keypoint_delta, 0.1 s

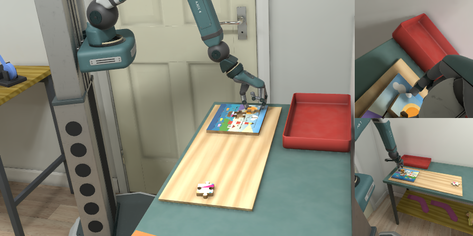R 210 663 1484, 0 100 -6, 97 -2 -26, 24, tips 16 19 124, 16 73 126, 7 43 69. Camera 699, -4 42 91, 99 10 0

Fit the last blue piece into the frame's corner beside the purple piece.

R500500500496500501504500499t501499500i500501501m500500500
